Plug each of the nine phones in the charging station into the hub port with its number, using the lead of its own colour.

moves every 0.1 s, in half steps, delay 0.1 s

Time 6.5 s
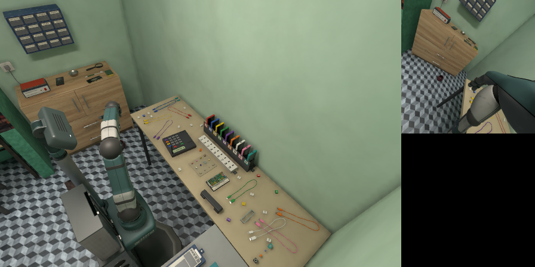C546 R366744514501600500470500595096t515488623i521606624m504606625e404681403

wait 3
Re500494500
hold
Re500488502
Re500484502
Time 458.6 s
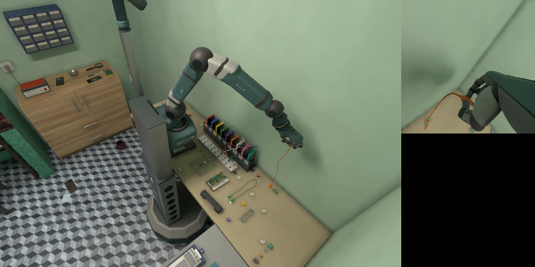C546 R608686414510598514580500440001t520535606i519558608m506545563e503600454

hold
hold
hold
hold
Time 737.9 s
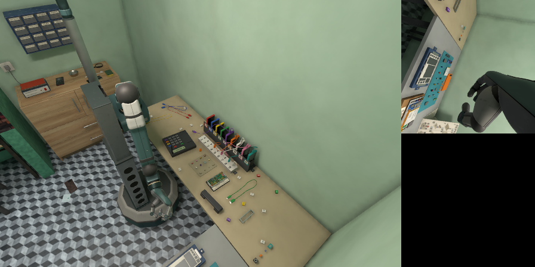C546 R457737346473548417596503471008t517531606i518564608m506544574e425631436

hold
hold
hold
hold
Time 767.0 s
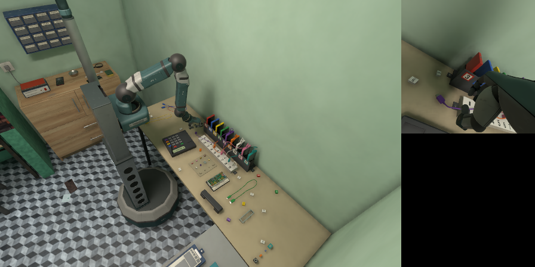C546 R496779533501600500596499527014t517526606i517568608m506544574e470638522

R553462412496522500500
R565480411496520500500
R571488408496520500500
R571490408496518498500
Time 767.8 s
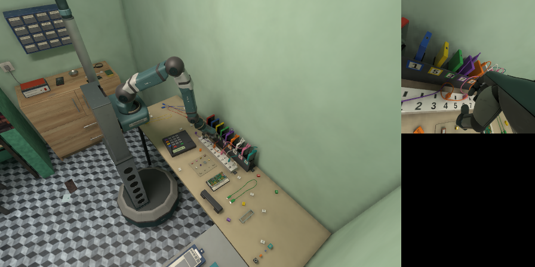C546 R522771498499600495600501500014t517526606i517568608m506544574e470633499

R572520422494508499500
R576542438
R572560456496500498500
R562568473496498498500
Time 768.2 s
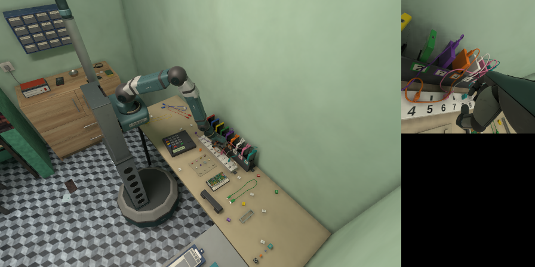C546 R540779482499600492600501495014t517526606i517568608m506544574e475646489

R544556483496498498500
R529538491
R516520496498498498500
R508510499
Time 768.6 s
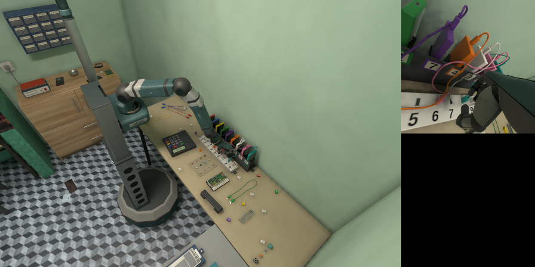C546 R547787479499600490600500496014t517526606i517568608m506544574e478656488

hold
R502500500500500500500
R500500500
hold
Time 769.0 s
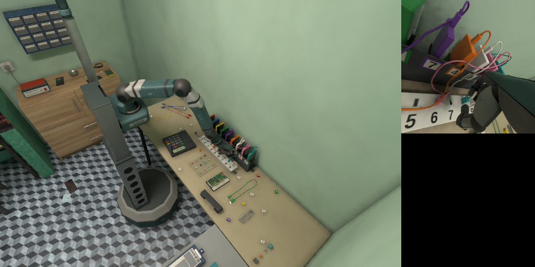C546 R548788479500599490600500497014t517526606i517568608m506544574e478658488

hold
hold
R503522506508508499500t500502499i500498499
R503544512514518499500t500506498i501493497m500500498
R503552512514518499500t500502499i500497499m500500499
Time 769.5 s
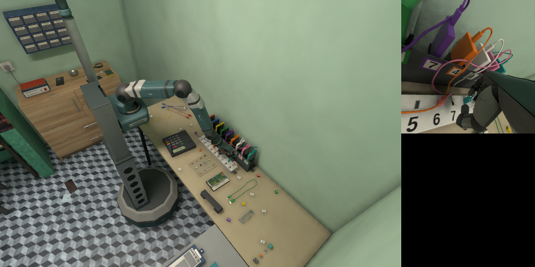C546 R548792480499600493600500492013t517527606i517567608m506544574e479659488

R503546510510512499500t501507498i501493498m500500498
R501538506506506499500t500499501i500499501m500500501
R500530502t501504499i501495499m500500499
R500516500t500497502i500503502m500500502
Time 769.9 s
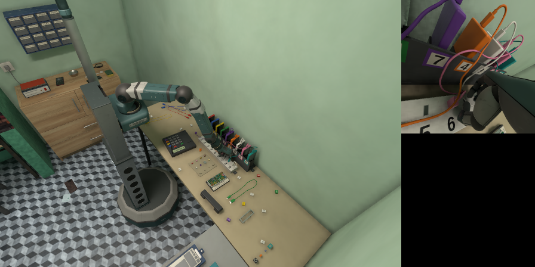C546 R549801482500600500599500485006t518532605i518561606m506543573e480669489

R500506500i499504501
Ri499504501m500500503
hold
Rt500505500i500496501
Rm500501500
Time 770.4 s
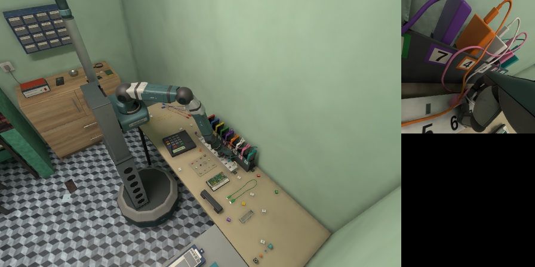C546 R549802482500600500599500485009t518530607i518564607m506543575e481671489

R500502500i501495500
R500504500i501495500
Rt500501500i501495500
Rt500501500i500495500
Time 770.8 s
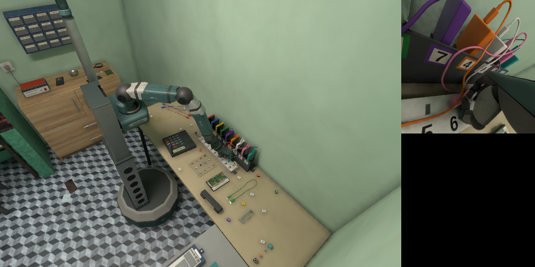C546 R549802482500600500599500485001t518535607i519559608m506543574e481671489

Rt500502500i500495500
Rt500503500i500495500
Rt500503500i501496500
Rt500503500i501496500
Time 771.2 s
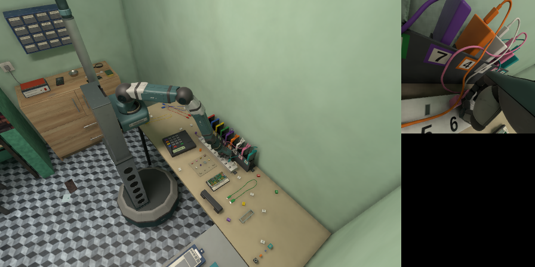C546 R549802482500600500599500485000t518537607i519553608m506544574e481671489

R498502498t500504499i501496499
R498494498t500505500i501495499
R498486496500502500500t500501499i500499499
R499476492t500504497i500496497m500500498
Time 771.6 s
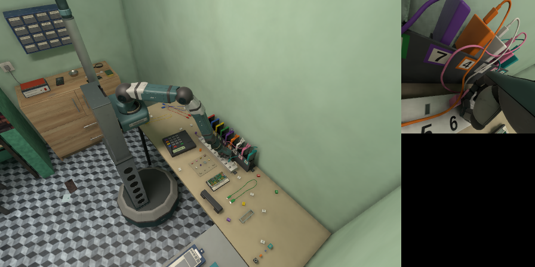C546 R549802482500600500599500485000t518538608i520552609m506544575e481670489

R497472490500502500500t500506496i500494496m500500497
R495474488i501495497m500500497
R495478488500502500500t500505497m500500497
R497486490m500500497
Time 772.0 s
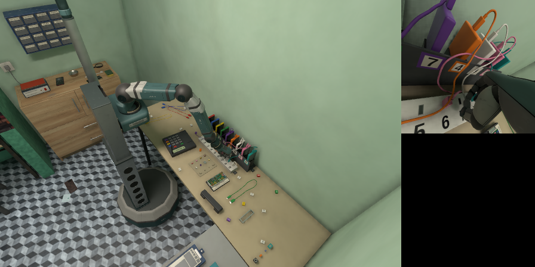C546 R548796479500600500599500483000t518538607i519551608m506544572e480665488

R499492494500502502500m500500497
Rm500500497
Rm500500497
Rm500500497
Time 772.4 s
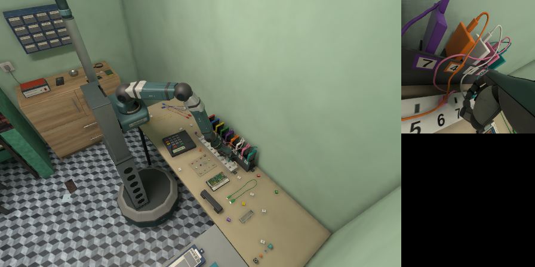C546 R548794478499600500598501482000t518538607i520551608m506544568e479663487

Rm500500497
hold
Rm500501498
hold
hold
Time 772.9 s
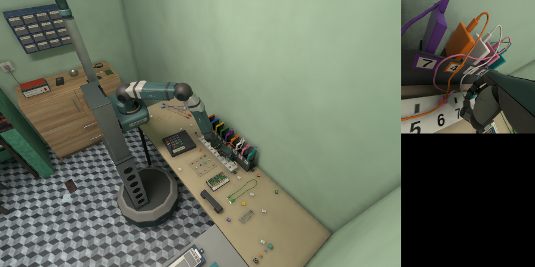C546 R548794478499600500598501482000t518538607i520551608m506545564e479663487

R496476484500504500500
R495456468500506500500
R499452454500508498500
R506462445500510500500
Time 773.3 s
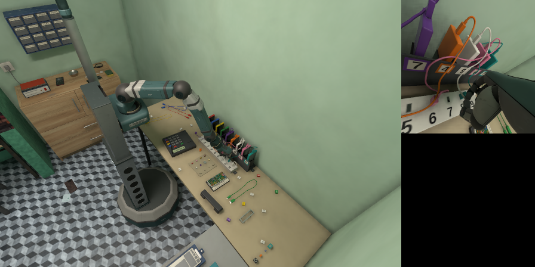C546 R547788474500600500598500479000t518538607i520551608m506545564e478659485

R518480440500510500500
R524498437500510500500
R522518441500508500500
R519530450500506500500
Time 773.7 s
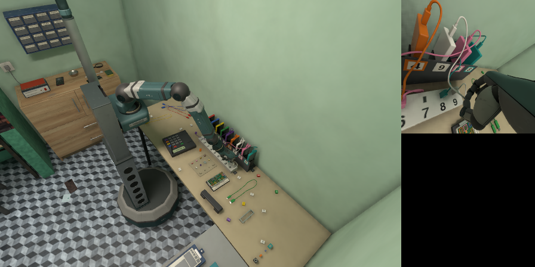C546 R551785461500600500596500472000t518538607i520551608m506545564e476657479

R510542465500506500500
R504548479
R501546486
R499542490
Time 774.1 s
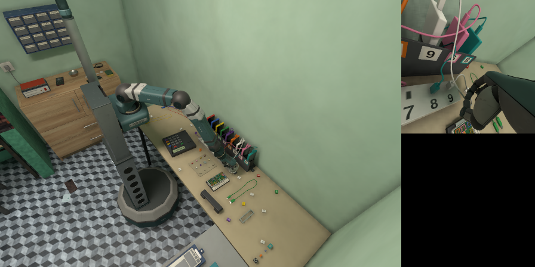C546 R553795454499600500595501468000t518538607i520551608m506545564e477668476

R499526494
hold
hold
hold
R500504500t500503498i500498498m500500501
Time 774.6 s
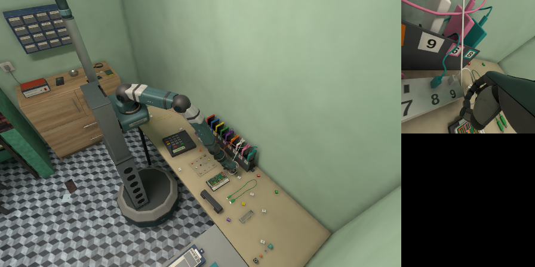C546 R553799453500600500595500468000t518538607i520551608m506545564e477674475

R500508500t499495501i498508500m500499505
R500508500t499484500i497520500m500498508
R500506500t499483501i497523500m500500506
Rt499486499m500500506
